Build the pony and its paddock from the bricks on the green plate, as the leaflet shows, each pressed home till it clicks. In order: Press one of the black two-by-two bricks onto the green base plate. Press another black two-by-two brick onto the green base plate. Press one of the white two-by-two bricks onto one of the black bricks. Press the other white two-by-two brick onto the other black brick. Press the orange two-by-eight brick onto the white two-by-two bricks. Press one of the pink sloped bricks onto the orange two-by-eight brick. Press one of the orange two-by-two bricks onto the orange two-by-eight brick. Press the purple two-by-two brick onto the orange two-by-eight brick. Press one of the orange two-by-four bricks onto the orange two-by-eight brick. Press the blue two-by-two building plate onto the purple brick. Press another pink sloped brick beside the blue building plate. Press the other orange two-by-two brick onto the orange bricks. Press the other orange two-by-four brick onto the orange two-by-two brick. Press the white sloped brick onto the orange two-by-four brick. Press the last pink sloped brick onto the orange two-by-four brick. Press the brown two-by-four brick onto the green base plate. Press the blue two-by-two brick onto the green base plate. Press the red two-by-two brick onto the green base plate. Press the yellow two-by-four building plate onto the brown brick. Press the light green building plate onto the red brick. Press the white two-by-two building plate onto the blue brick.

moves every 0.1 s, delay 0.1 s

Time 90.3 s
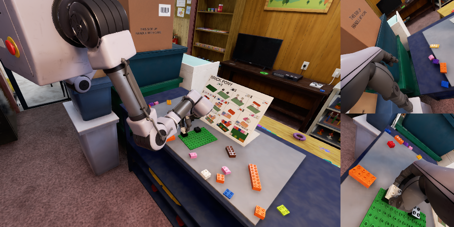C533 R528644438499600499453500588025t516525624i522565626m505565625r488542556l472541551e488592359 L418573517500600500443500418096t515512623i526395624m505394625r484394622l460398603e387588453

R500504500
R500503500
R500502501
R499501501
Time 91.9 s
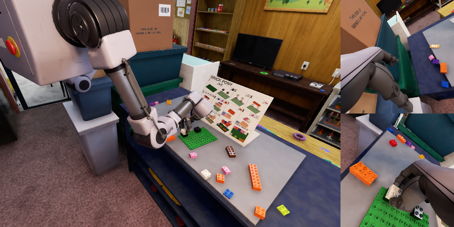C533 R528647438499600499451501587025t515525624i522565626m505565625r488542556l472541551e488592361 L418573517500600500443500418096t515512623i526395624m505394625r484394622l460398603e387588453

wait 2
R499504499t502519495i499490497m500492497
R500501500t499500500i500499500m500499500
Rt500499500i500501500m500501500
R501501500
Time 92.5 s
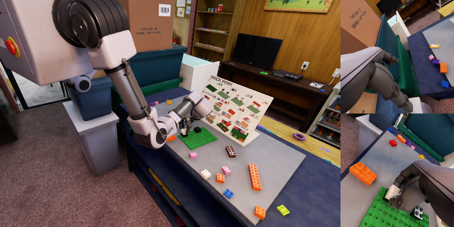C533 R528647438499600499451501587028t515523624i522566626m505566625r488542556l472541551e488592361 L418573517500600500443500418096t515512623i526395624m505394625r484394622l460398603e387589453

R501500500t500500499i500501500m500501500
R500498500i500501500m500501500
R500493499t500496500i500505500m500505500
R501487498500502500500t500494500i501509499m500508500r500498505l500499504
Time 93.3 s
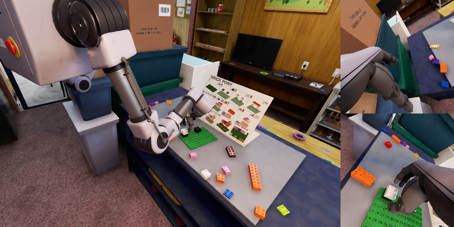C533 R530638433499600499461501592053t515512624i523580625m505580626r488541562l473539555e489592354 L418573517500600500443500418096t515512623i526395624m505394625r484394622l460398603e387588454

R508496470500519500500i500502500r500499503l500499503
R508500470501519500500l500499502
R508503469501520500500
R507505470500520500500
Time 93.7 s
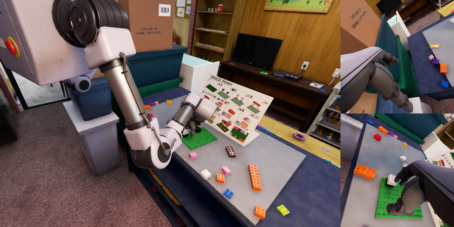C533 R534636420499600499488501599058t514510624i524583625m505583625r489540566l473538559e490588335 L418573517500600500443500418096t515512623i526395624m505394625r484394622l460398603e387588454

R507506470500519500500
R508505470500519499500
R508506470500519499500
R507506470500519500500
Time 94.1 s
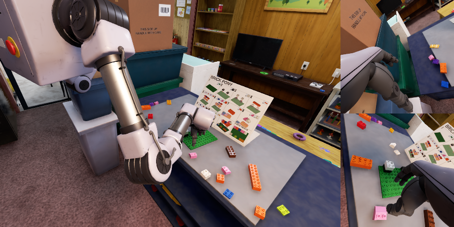C533 R537638408499600499517501599058t514510624i524583625m505583625r489540566l473538559e490581319 L418573517500600500443500418096t515512623i526395624m505394625r484394622l460398603e387588454

R508506470500520500500
R508506470500520500500
R507506470500519499500
R508506469500520499500
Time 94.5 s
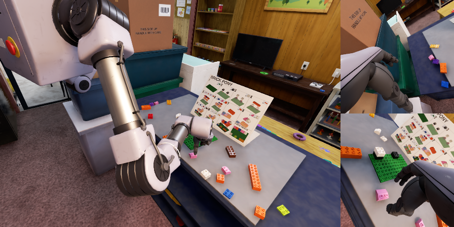C533 R541641395499600500544501590058t514510624i524583625m505583625r489540566l473538559e489574308 L418573517500600500443500418096t515512623i526395624m505394625r484394622l460398603e387588453

R508506470500520500500
R508506470500520500500
R507506470499519500500
R507506470499519500500
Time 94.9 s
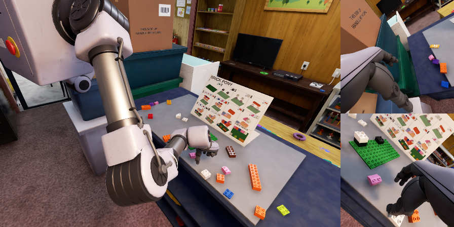C533 R544643382499600500568500573058t514510624i524583625m505583625r489540566l473538559e487568300 L418573517500600500443500418096t515512623i526395624m505394625r484394622l460398603e387588453

R507505475500517500500
R505504481500513499500
R504503486500509499500
R502502491500506500500
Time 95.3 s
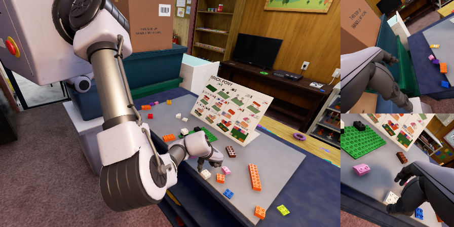C533 R547645372500600500583500556058t514510624i524583625m505583625r489540566l473538559e487564296 L418573517500600500443500418096t515512623i526395624m505394625r484394622l460398603e387588453

R501501495500503500500
hold
R500500500
hold
Rt501503500i500498500m500498500
R500505500500501500500t501506500i500495500m500495500
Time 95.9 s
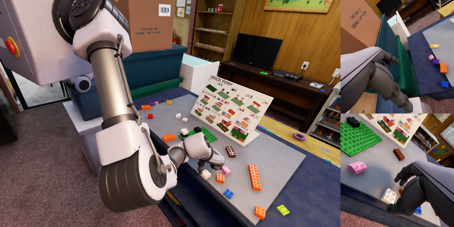C533 R548646371500600500585500553058t514510624i524583625m505583625r489540566l473538559e486563295 L418573517500600500443500418096t515512623i526395624m505394625r484394622l460398603e387588453

R500510500
R499514500t500505500i500495500m500495500
R499515500t500504500i500495500m500495500
R500512500t500504500i500495500m500495500
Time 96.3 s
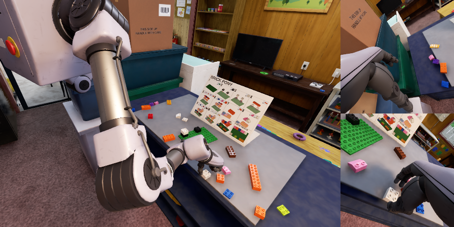C533 R547649370500600500585500552047t515516624i523578625m505578625r489540566l473538559e484567297 L418573517500600500443500418096t515512623i526395624m505394625r484394622l460398603e387588453

R500507500t500503500i500495500m500495500
R500503500t500503500i500495500m500495500
Rt500503500i500495500m500495500
Rt500503500i500495500m500495500
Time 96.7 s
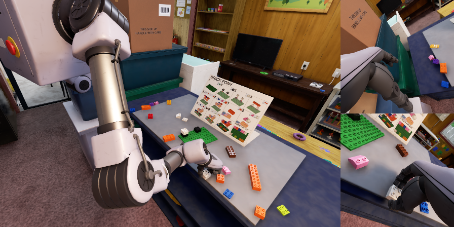C533 R547653371500600500585500552037t515520624i523572625m505571625r489540566l473538559e481570299 L418573517500600500443500418096t515512623i526395624m505394625r484394622l460398603e387588453

Rt500504500i500495500m500495500
Ri500495500m500495500
Rt500499500i500497500m500499500
Rt501513497i500494498m500495497r500500499l500500499
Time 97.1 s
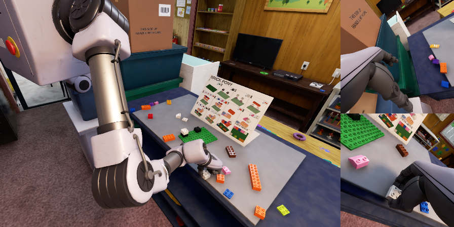C533 R547653371500600500585500552029t515522624i522566626m505566625r489540566l473538559e481570299 L418573517500600500443500418096t515512623i526395624m505394625r484394622l460398603e387588453

Rt502527492i499489496m500489495r500500497l500500497
Rt503537486i499484494m500485493
Rt503535487i499483494r500500497l500500498
Rt504535487i499482494m500483493r500500497l500500498
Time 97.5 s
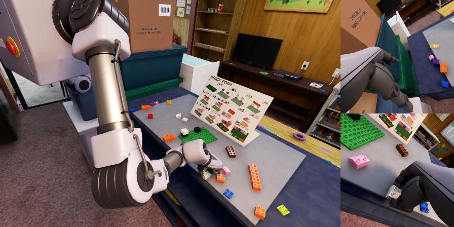C533 R547653371500600500585500552026t515524624i522565625m505565624r489540563l473538557e481570299 L418573517500600500443500418096t515512623i526395624m505394625r484394622l460398603e387588453

Rl500500498
R500499500r500500497l500500498
R500494501
R501488504r500501497l500501498
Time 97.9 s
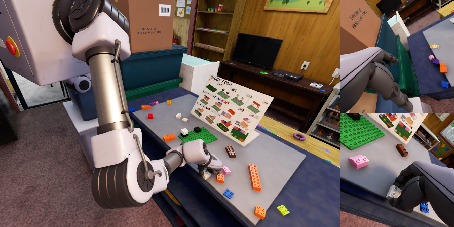C533 R547653371500600500585500552025t514525624i522565625m505565625r489540560l473538554e481570299 L418573517500600500443500418096t515512623i526395624m505394625r484394622l460398603e387588453

R502485514
R502485526500501500500
R501489540r500501499l500501498
R502493547500501500500
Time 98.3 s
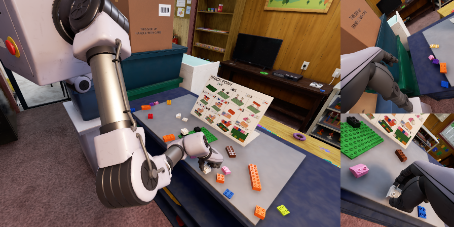C533 R548647376500600500585500552025t514525624i522565625m505565625r488541557l473539553e482571301 L418573517500600500443500418096t515512623i526395624m505394625r484394622l460398603e387588453

R502495551500501500500
R503495550
R503496550500501500500t505535487r500501499l500501500
R503496551
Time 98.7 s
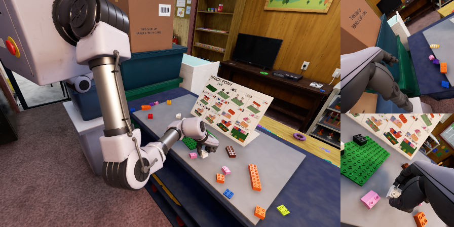C533 R548645397500600500586500551025t514525624i522565625m505565625r488542556l472539551e477586321 L418573517500600500443500418096t515512623i526395624m505394625r484394622l460398603e387588453

R502496551500501500500
R502495551
R503495551500501500500
R503496550500502499500
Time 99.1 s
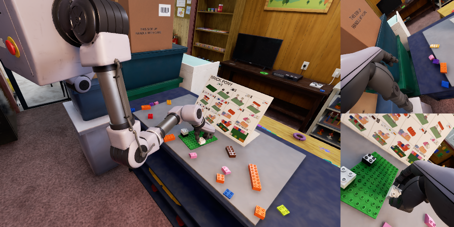C533 R549643418500600500587500550025t515525624i522565625m505565625r488543556l472540551e473595346 L418573517500600500443500418096t515512623i526395624m505394625r484394622l460398603e387588453

R503496550
R502496549500501500500
R502497542
R501500533
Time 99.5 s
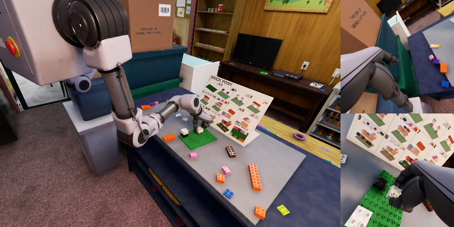C533 R549641440500600500588500548025t515525624i522565625m505565625r488543556l472540551e472595369 L418573517500600500443500418096t515512623i526395624m505394625r484394622l460398603e387588453

R501505520
R501508509
R500506503
hold
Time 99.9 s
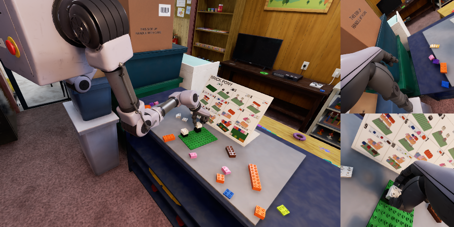C533 R550643449500600500588500548025t515525624i522565625m505565625r488543556l472540551e473593378 L418573517500600500443500418096t515512623i526395624m505394625r484394622l460398603e387588453

hold
hold
R501504499
R502507499
R502507500500499501500
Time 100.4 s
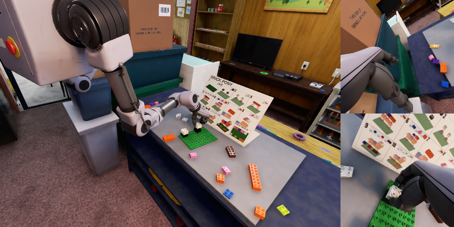C533 R550644450500600500588500548025t515525624i522565625m505565625r488543556l472540551e473593379 L418573517500600500443500418096t515512623i526395624m505394625r484394622l460398603e387588453

R501504500
R500502501
R499502501t506535486
R498502500
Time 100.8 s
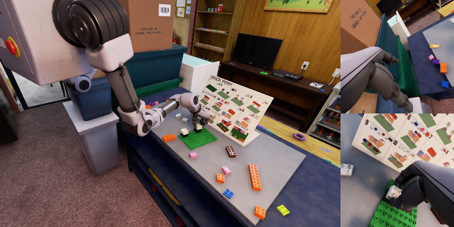C533 R550646450499600500587501549025t515525624i522565625m505565625r488543556l472540551e474593379 L418573517500600500443500418096t515512623i526395624m505394625r484394622l460398603e387588453

R497502499
R498502498
R500502498
R501502499
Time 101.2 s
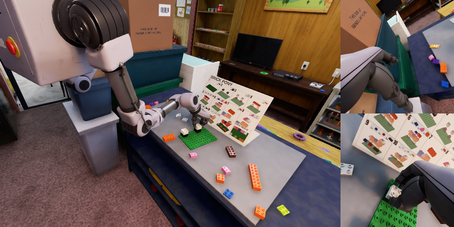C533 R550646450499600500587501549025t516525624i522565625m505565625r488543556l472540551e473593378 L418573517500600500443500418096t515512623i526395624m505394625r484394622l460398603e387588453

R501502501
R500502501
R498503500
R497505499
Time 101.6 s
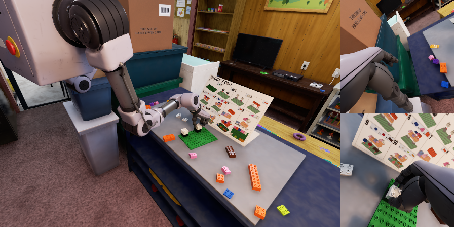C533 R550646450499600500587501549025t516525624i522565625m505565625r488543556l472540551e474593379 L418573517500600500443500418096t515512623i526395624m505394625r484394622l460398603e387588453

R498507498
R498509498
R497511498
Rt504535486m500484493
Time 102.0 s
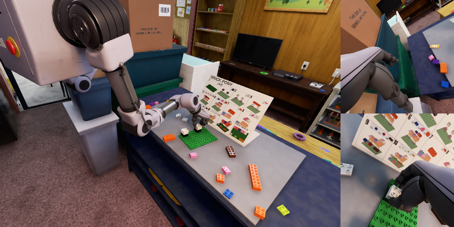C533 R550646450499600500587500549025t516525624i522565625m505565625r488543556l472540551e474593378 L418573518500600500443500418096t515512623i526395624m505394625r484394622l460398603e387588453

hold
hold
R499505498500501500500t502518495i499491497m500492497
R500502499t501500500i500499500m500499500
R500501499t500499500i500501500m500501500
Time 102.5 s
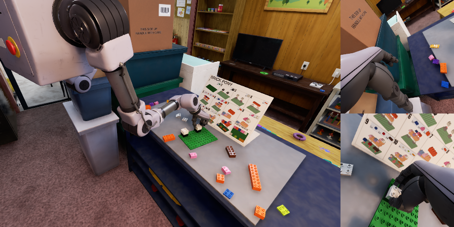C533 R550647450500600501588500548026t515524624i522565625m505565625r488543556l472540551e473593378 L418573517500600500443500418096t515512623i526395624m505394625r484394622l460398603e387588453

R500501499
R500500499i500501500m500501500
R500499499t500500499i500501500m500501500
R501494499t500496500i500505500m500505500r500500501
R503489496500501500500t500493500i501509500m500509500r500498505l500499504
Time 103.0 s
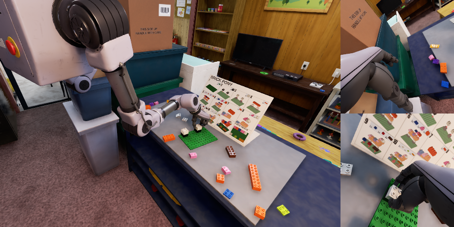C533 R550647449500600500588500548030t516522624i522568625m505567625r488543556l472540551e474593378 L418573517500600500443500418096t515512623i526395624m505394625r484394622l460398603e387588453

R509487487500503500500t500492500i501510500m500511500r500497506l501497505
R515489475500506500500t500492500i501510500m500511500r500498507l501498506
R522495464500510500500t500494500i501507500r500499505l500499504
R526499459500512500500m500504500r500500504l500500503
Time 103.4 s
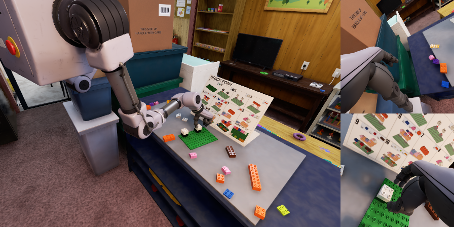C533 R554642444500600500590500544050t516514624i523579625m505579625r489540562l473538556e476594374 L418573517500600500443500418096t515512623i526395624m505394625r484394622l460398603e387588453

R528502455499512500500i500502500
R528502455499512500500l500500501
R528503455500512500500
R529503455500513499500
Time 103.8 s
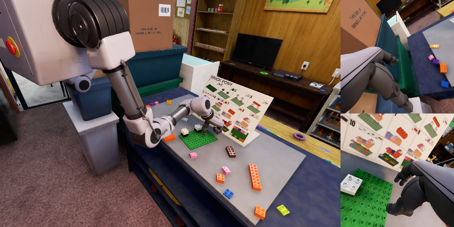C533 R566642426500600500596500528058t515510624i524583625m505583625r489540566l473538559e484593362 L418573517500600500443500418096t515512623i526395624m505394625r484394622l460398603e387588453

R528503455499513499500
R527503456500512500500
R528502455500512500500
R528502456499512500500
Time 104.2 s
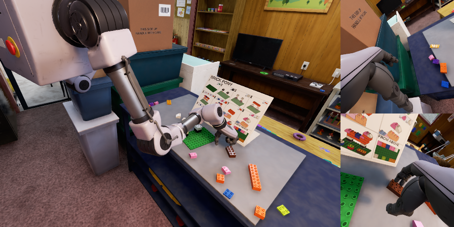C533 R578644407500600500600500510058t515510624i524583625m505583625r489540566l473538559e493590350 L418573517500600500443500418096t515512623i526395624m505394625r484394622l460398603e387588453

R528502456499512500500
R527503455500512500500
R528503454500512499500
R527502457499512499500
